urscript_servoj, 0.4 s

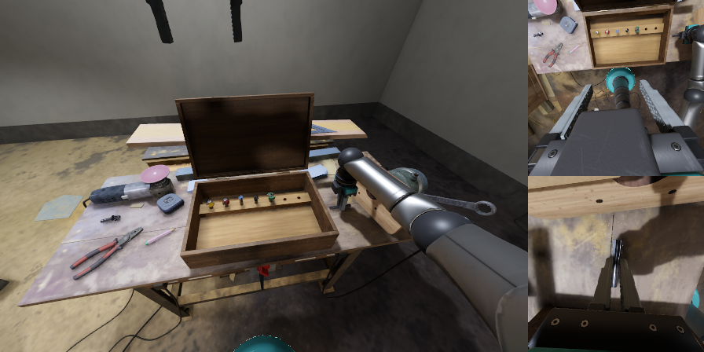R joints 40 38 -36 63 39 -88 -82, 459 -372 795, 0 -17 -98, -100 0 0, 11. L joints 147 2 -130 54 -26 104 -142, 400 19 1317, 0 0 -100, 0 -100 0, 80. Torso joints 279. Camera 92 -13 1334, 73 -12 -68, -16 -99 0
servoj([0.6952, 0.6642, -0.6196, 1.1041, 0.6872, -1.5442, -1.4339]) # right
rq_move(221) # right
servoj([2.5722, 0.0325, -2.2614, 0.9365, -0.4623, 1.8127, -2.4736]) # left
rq_move(0) # left
set_torso([0.279])

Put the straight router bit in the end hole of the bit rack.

servoj([0.7022, 0.6472, -0.5806, 1.0992, 0.6672, -1.6093, -1.2366]) # right
rq_move(255) # right
